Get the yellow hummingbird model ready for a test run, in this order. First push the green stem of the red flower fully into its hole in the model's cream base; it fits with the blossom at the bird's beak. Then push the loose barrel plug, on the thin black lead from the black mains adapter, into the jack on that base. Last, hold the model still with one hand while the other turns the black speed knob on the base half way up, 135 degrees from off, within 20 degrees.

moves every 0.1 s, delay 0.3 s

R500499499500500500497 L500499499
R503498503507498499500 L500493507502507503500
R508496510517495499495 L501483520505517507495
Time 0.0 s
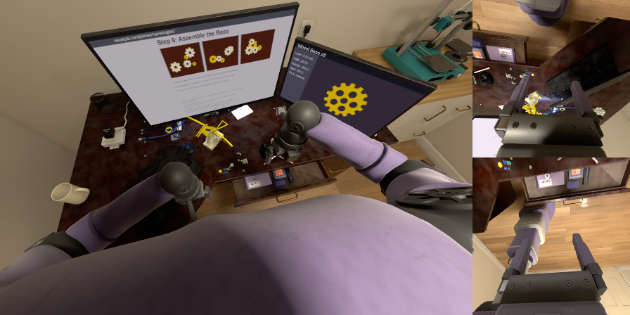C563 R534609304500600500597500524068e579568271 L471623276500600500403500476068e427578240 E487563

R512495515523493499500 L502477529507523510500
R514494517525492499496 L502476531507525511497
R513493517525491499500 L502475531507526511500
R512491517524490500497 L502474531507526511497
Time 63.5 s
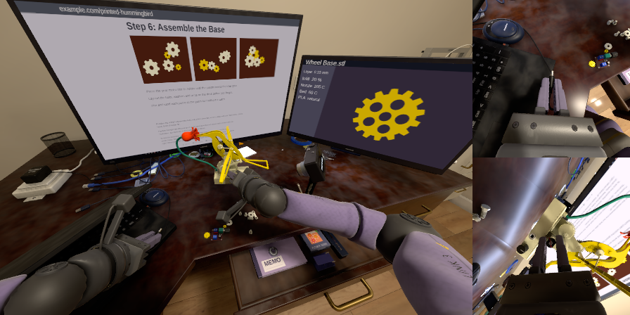C535 R495581340460537584431428499015e565567284 L453593300517564575596508472008e405540232 E485534

R473501478500510500500
R476508480501509500500
R478515482501508500500
R482522485500506500500
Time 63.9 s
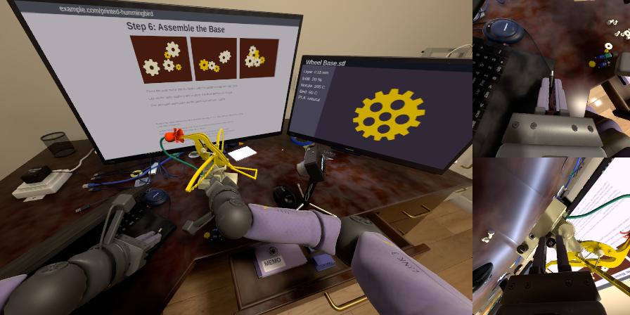C535 R482580331474538589432428511015e548573286 L453593300517564575596508472008e406540232 E485534

R487526488500505500500
R493525493
R498520497
R501514498
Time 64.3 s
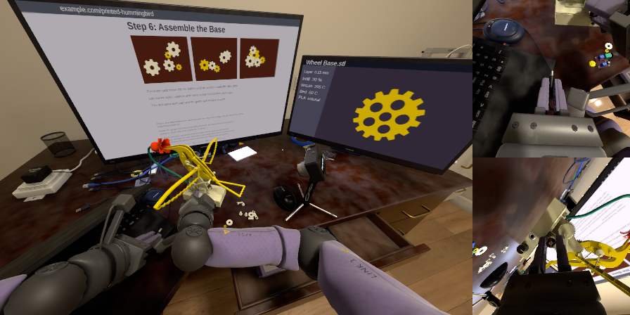C535 R473589324484537591433428518015e535579282 L453593300517564575596508472008e406540232 E485534

R501508499
R501503499
hold
hold
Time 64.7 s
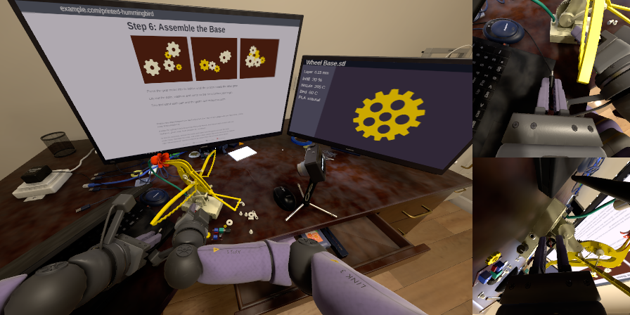C535 R472597322486537592434428519015e535581280 L453593300517564575596508472008e406540232 E485534

hold
R501499500500501500510
R501499500500501500508
hold
hold
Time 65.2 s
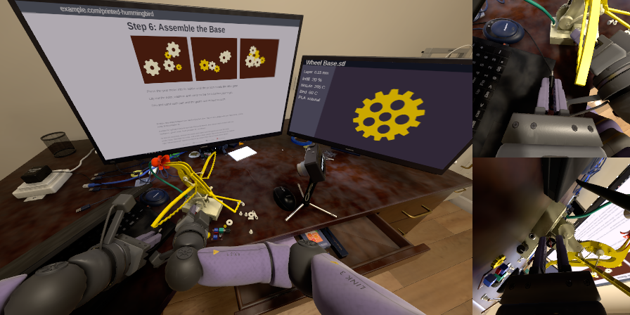C535 R472597323486537592434427519015e534582279 L453593300517564575596508472008e406540232 E485534

hold
hold
R503498495
R505495487
R506493484499499502500
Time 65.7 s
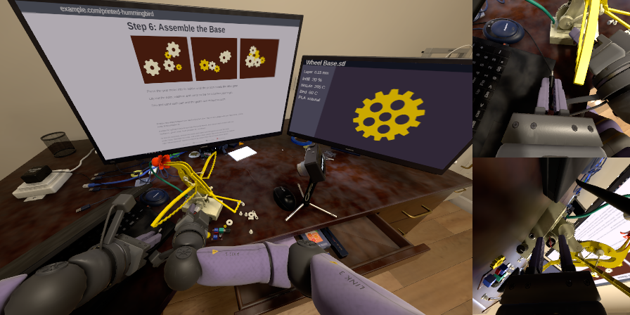C535 R472597323486537592434427519023e534582279 L453593300517564575596508472008e406540232 E485534

R507494486499498504500
R509497491497495509500
R511499497494492516500
R512500500491492519497 L506502499500499501500
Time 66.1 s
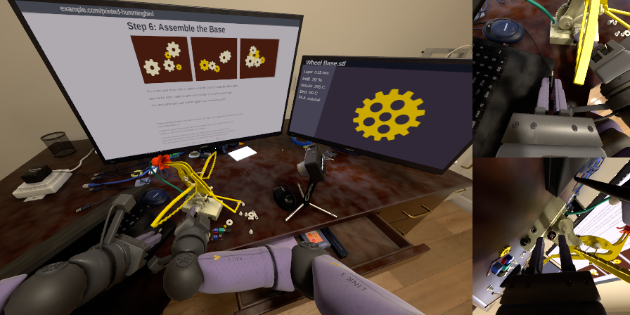C535 R473595318484537591435426519023e537583279 L453593300517564575596508472008e406540232 E485534

R512498500488493519500e534494501 L515506500500498502500
R512497500484494517500 L521509501500498503500
R511495499481497515500 L523510502500498503500
R509492498480500513500 L522510504
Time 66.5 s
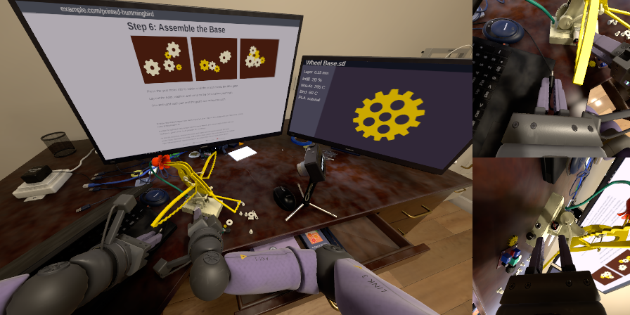C535 R478595317466541584452415522022e551582278 L455594300516565575596509473008e407541235 E485534

R508491497480503511500 L522510506499499502500
R507490497479506510500 L520509509498500502500
R506490496479508508500 L517508514
R506489494479509507497 L514507516499501501500
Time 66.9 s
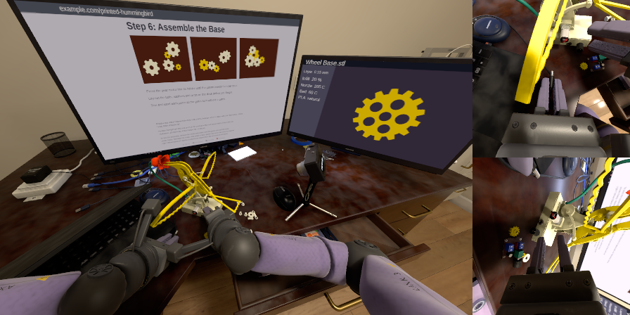C535 R482592316453555569470416546020e559578279 L464599302511565575596512475008e413545248 E485534

R505489493479511507500 L511505515499501502500
R504492494484509505500 L508504513
R502496496493504502500 L505503510
L503503508
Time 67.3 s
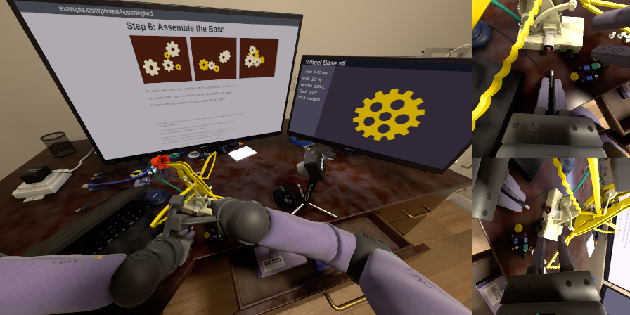C535 R484588314453569555488433573020e558576281 L471602309510567573596514474008e420547256 E485534

L502503508
L502502506
hold
hold
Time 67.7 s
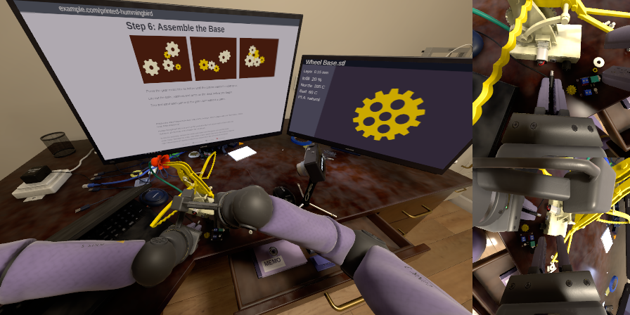C535 R485587313454573550494441581017e557576282 L473604314510568573595514474008e423548258 E485534

hold
R506498507489501507500
R512495513477503514500
R513490511473510515500 L500500500498500501500
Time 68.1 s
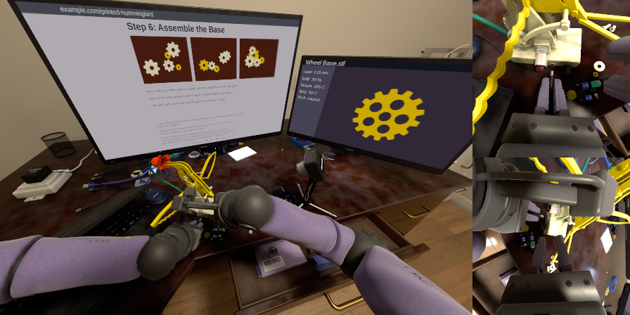C535 R485587314454573550494441580017e557576282 L473604315510567573595514474008e423548259 E485534

R510487507473517511500 L500499500498501502500
R507488510474522507500 L500499501498501502500
R504491516476526505500 L500499501
R501497528478529502500 L500499501500500501500
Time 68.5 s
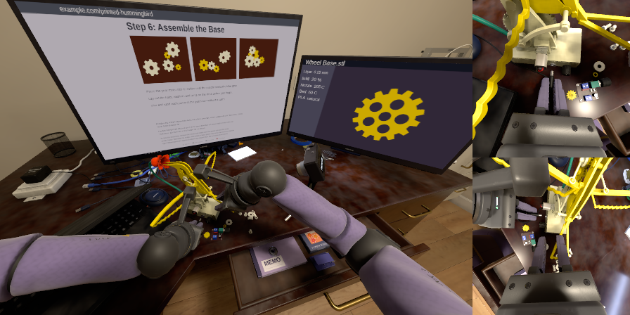C535 R490583318445578529516476596017e559574283 L473604315510569572595515473008e423547259 E485534

R499504537480530500500 L501499501500500501500
R496512539481530499500 L501500501
R494519535481529500500 L501500501
R491526524479526505500 L500501501
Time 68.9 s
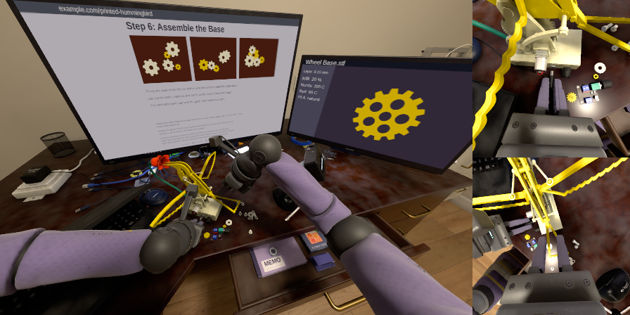C535 R490582331452585522556510583017e550569288 L474604316509570571595516472008e425546260 E485534

R489527513480522510500 L500501502
R493518505488513507500
hold
hold
